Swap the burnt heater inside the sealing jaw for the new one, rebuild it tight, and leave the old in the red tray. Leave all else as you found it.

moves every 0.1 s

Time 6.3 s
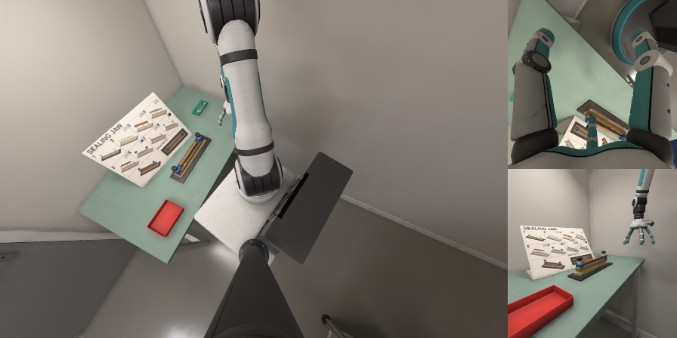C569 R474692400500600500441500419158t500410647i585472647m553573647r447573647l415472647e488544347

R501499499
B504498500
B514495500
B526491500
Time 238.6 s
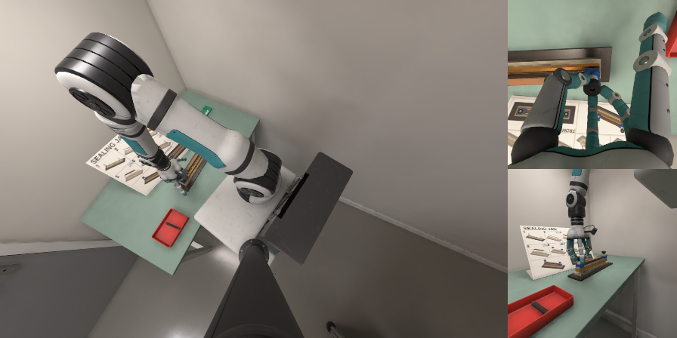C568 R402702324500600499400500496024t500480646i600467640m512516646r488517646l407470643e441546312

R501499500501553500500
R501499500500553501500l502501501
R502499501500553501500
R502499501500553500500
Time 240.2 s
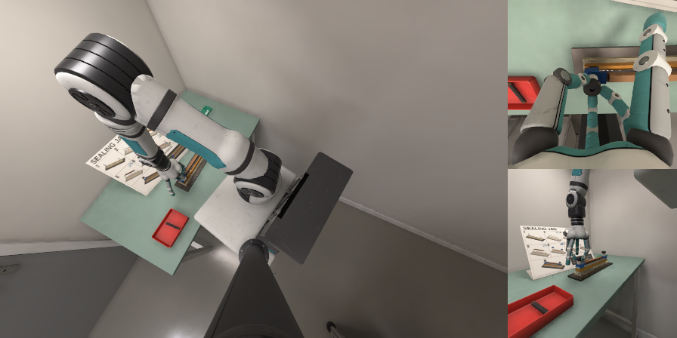C568 R402702324500600500600500506025t500480646i600467640m512516646r488517646l411471645e441546312

R501498500500519500500
hold
hold
Rm494496497r503491496
Rr503492496
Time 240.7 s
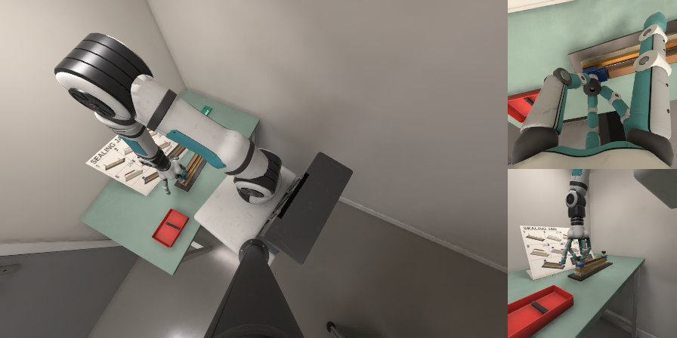C568 R402702323500600500599500489025t500480646i600467640m512516646r488517646l411471645e441546312

Rt500504498m497498498r501496498
Rt500499500m501500500r501500500
R502499500500498500500r500501500
R502499500500497500500t500499500m501500500
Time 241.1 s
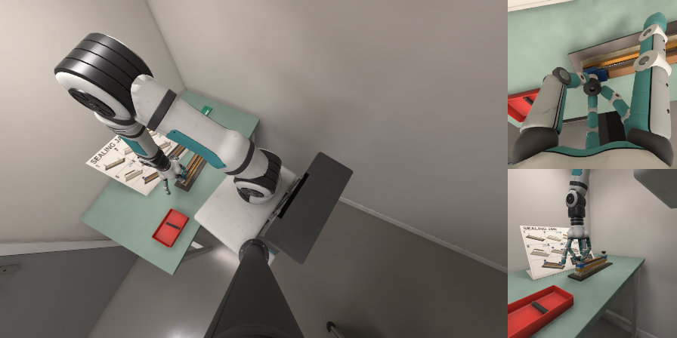C568 R402702323500600500600500491027t500479646i600467640m513517646r487518647l411471645e441546312

R501499500500494500500t500499500m500501500r499501500
R501499500500489500500t500499500m501502500
R502499500500475500500t500497500m502503500r498502500
R502499501500460500500
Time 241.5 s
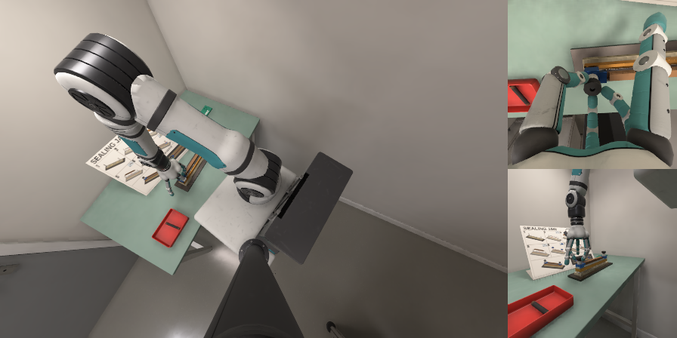C568 R402702323501600500598499518032t500476646i600467640m514519646r486520647l411471645e441546312

R501499501500450500500i502499498l496499498
R501499500500447501500t500499500i506498495l487496493
R502499500500447500500t500499500i505499496l484495491
R502499500500447500500i512497490m500501500l485495490
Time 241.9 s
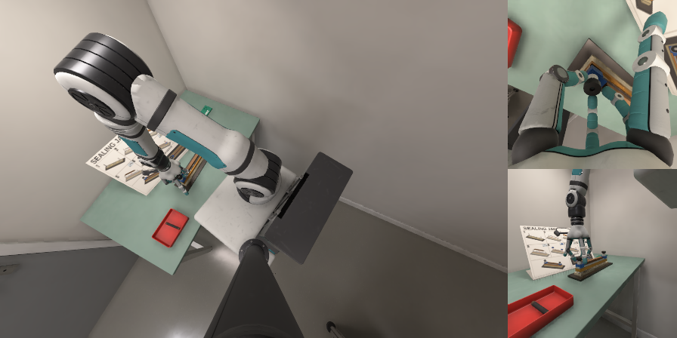C568 R402702324500600501558499582035t500475646i601467639m515520646r485521647l397467638e441546312

R501499500499447500500l490496492
R501499501499447500500
R501499501500447500500i505498496
R502500500500447500500
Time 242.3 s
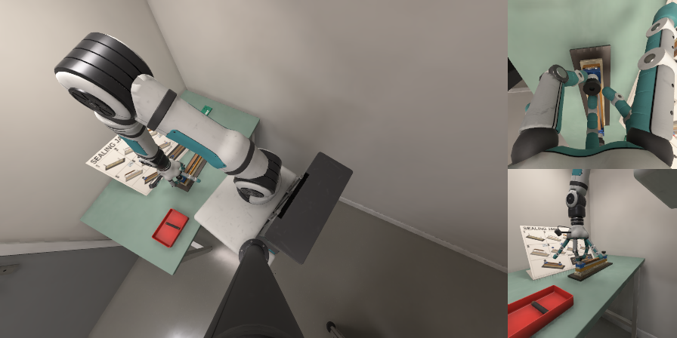C568 R402702324500600500483500599035t500474646i608465634m515521647r485521647l393465634e441546312

R502499500500447500500i504499497l496499497
R501499500500447500500i504499496
R501499500500447500500l496499497
R501499500500447500500i503499497l496499496
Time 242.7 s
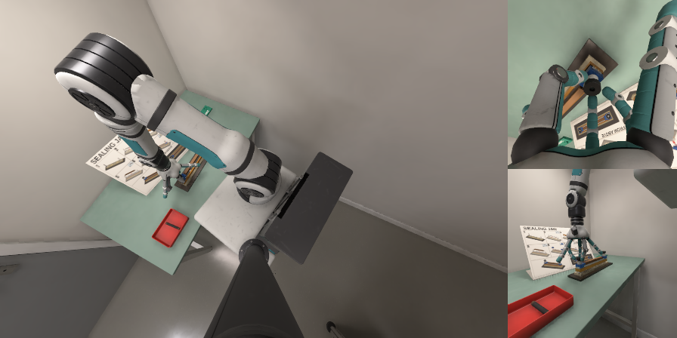C568 R402702324500600500419500558035t500474646i610465632m515521647r485521647l389464631e441546312

R502499500500448500500
R502499500500448500500
R501499500500447500500i504499496l497499497
R501499501500447500500
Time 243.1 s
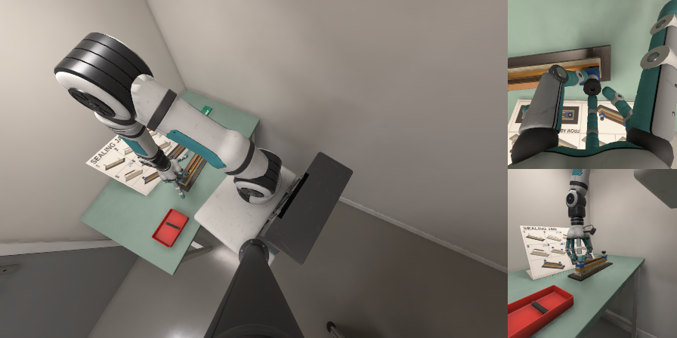C568 R402702324500600500401500484035t500474646i611464631m515521647r485521647l390464631e441546312

R501499501500447500500
R501499500500447500500
R501499500500447500500
R502499500500447500500
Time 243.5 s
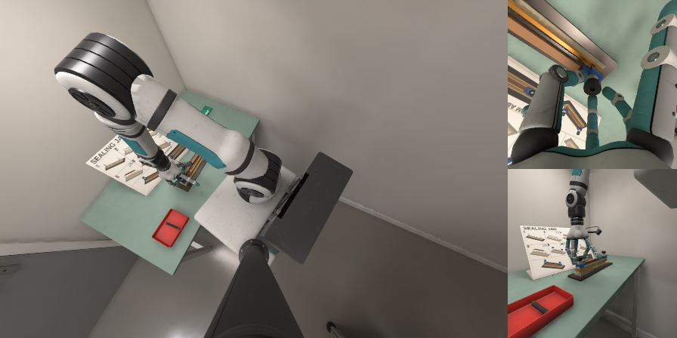C568 R402702324500600500441500419035t500474646i611464631m515521647r485521647l389464631e441546312

R502499500500447500500
R501499500500447500500
R501499500500447500500
R501499500500447500500
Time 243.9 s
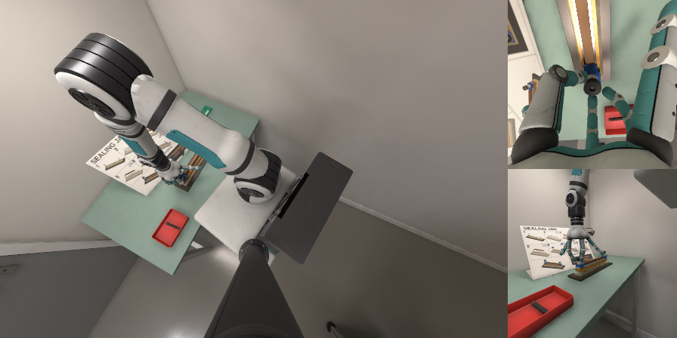C568 R402702324500600500515500401035t500474646i611464631m515521647r485521647l389464631e441546312

R502499500500447500500
R502499501500447500500
R501499501500447500500
R501499500500454500500
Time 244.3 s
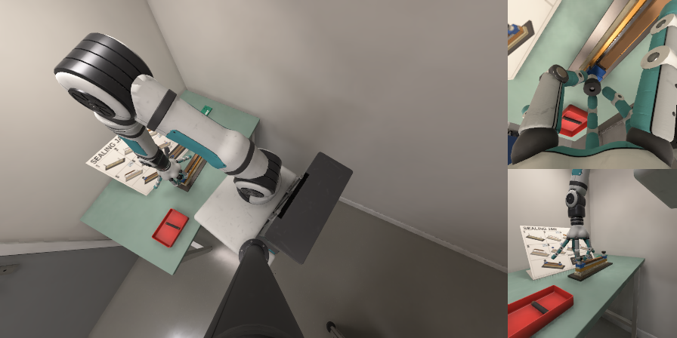C568 R402702324501600500580500440035t500474646i611464631m515521647r485521647l389464631e441546312

R501500500500473500500
hold
hold
Ri502499498m500499500r500499500l498499498
Rt500504500m498497500r502497500
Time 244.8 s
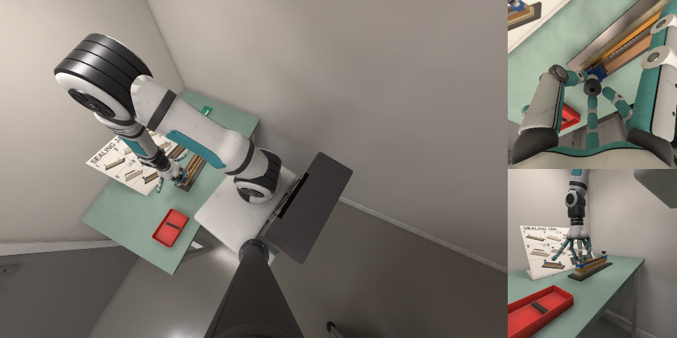C568 R402702324501600501588500453035t500474646i611464631m515521647r485521647l389464631e441546312

R502499500499502501500m497496500r503496500
R502499500499504500500t500505500m497496500r503496500
R502499500500509500500t500505500m497496500r503496500
R501499500500516500500t500499500m497496500r503496500
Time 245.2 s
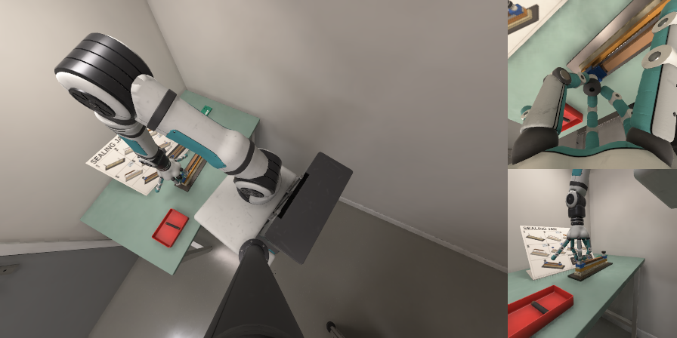C568 R402702324500600500585500447027t500479647i611464631m513517647r488517647l388463630e441546312

R501499500500530500500t500506497m496495497r503495497
R501499500500544500500t500518490i498500501m490487491r509487491l502501502
R501499501500551500500t500528482i496501504m485480484r514480484l505502505
R501499501500552500500t500530479i493502506m483478482r515478482l508503507
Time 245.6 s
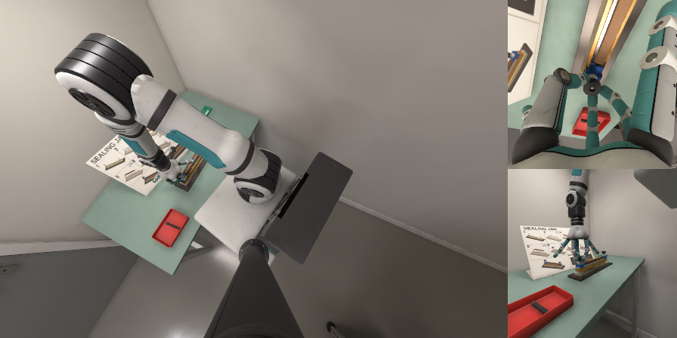C568 R402702324501600500542499409023t500480646i608465633m512516647r489516646l390464631e441546312

R501498500501552500500t500528480i494502505m484478482l508502506
R501498500501552500500i494502504l507502505
R501498500500552500500i496502503l506502504
R502498501500552501500i497501502r515479483l506502504
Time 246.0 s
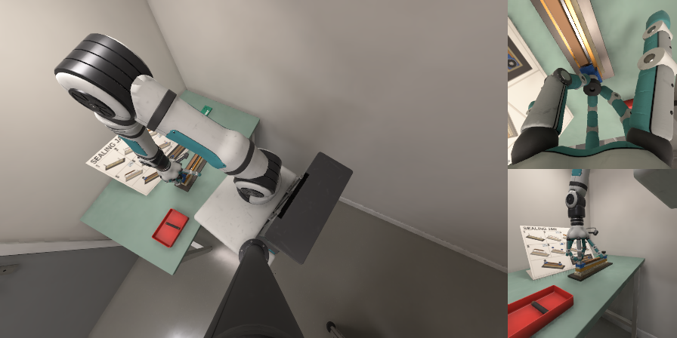C568 R402702323501600500467500405022t500481646i601467639m511516646r489515646l399467638e441546312

R502498501500552500500i495502503l506502504
R501498500500552500500l506502504
R501498500500552500500
R502498500500551500500i495501502r514479484l503501502
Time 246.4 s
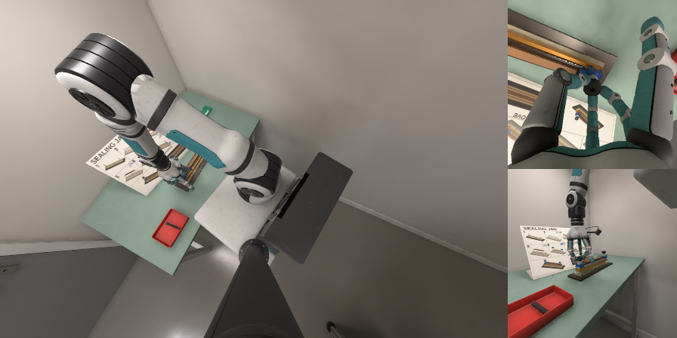C568 R402702324500600500411500455022t500481646i597469642m512516646r490515646l405469643e441546312

R502498500500544500500
R502498500500537500500i495501502
R502498500500534500500i496502502
R501498500500534500500
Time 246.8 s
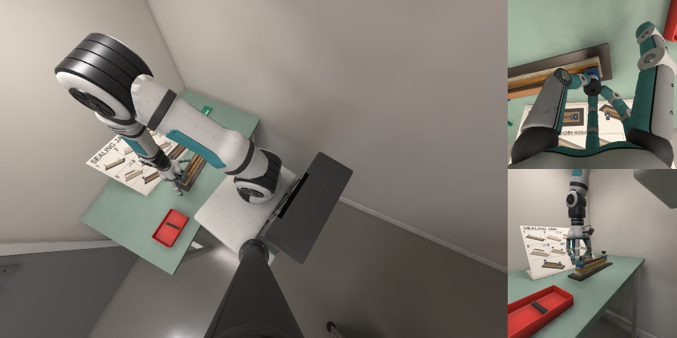C568 R402702324500600500401500512023t500481646i591470644m512516646r490516646l407470644e441546312

R501498500500534500500
R501498500500533500500r512477484l499500499
R501498500500533500500
R501498499500534500500
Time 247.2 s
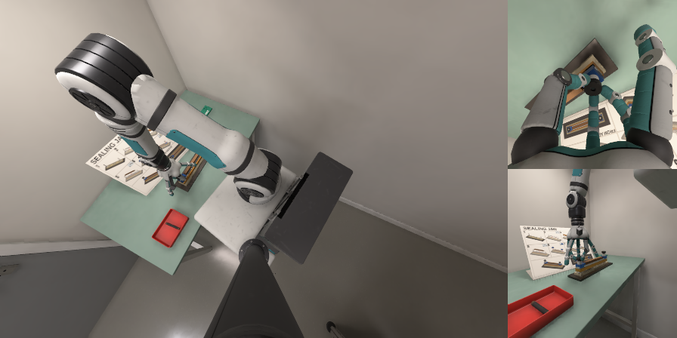C568 R402703324500600500418500557023t500481646i590471645m513516646r492516646l406470643e441546312

R501498499500534500500m482478482r510477484l502500501
R500498500500534500500
R501498500500534500500m480480482r507474484l503501501
R502498501500534501500t501526481m480483483
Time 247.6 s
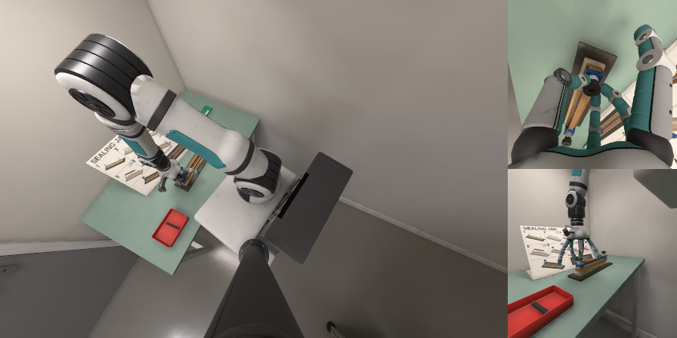C568 R402703323500600500455500589022t500482645i590471645m515511645r495519645l408470644e441546312

R502498501500534501500t501526482m478485483r504471483
R502497500500533500500t501526482r503471483l502501501
R502497500500525500500t501526482m477486483r502470483
R502497501500517500500t501526482m476487484r501469483
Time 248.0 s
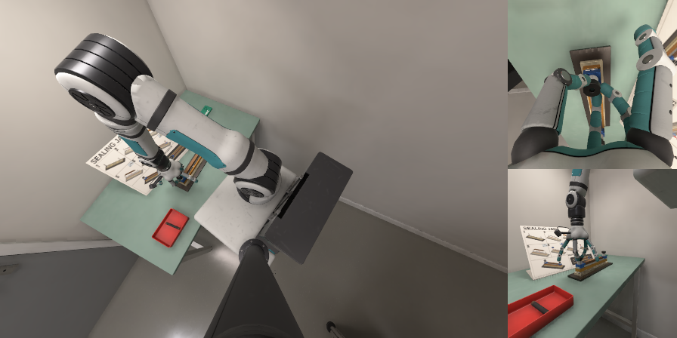C568 R402703323500600500497500600022t500482645i590471645m515511645r496519645l410471645e441546312

R502497501500513500500t502526482
R502499500500498500500t502526481m476488484r500468482
Rt502526481
Rt502526482m476489485r500467482
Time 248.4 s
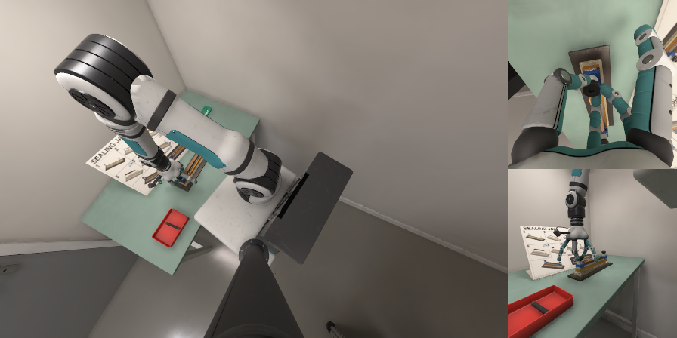C568 R402703324500600500499500600021t500482645i590471645m514511645r495519646l411471645e441546312

Rt502526482r500467482
Rt502526482
Rt502520487m485488489r502474486
Rt501507496m494497497r502492496
Rt500499500m500501500r500501500
hold
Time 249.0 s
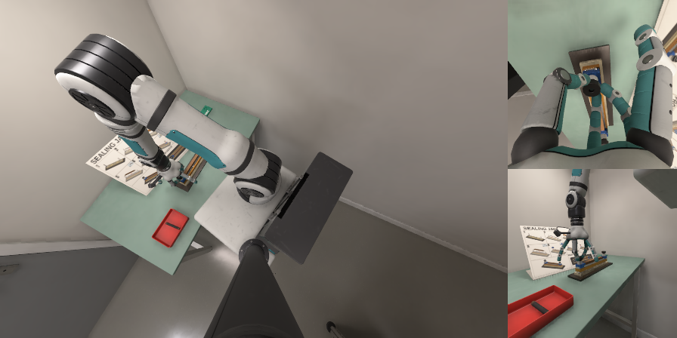C568 R402703323500600500499500600024t500480645i590471645m516511646r496520646l411471645e441546312

Rm499501500r498500500
Rt500500499m499501500
Rt500497499m500503499r496501500
Rt500494500i508497496m501507499r493503500l492497496
Rt500493501i515495491m501509500r491504500l485495491
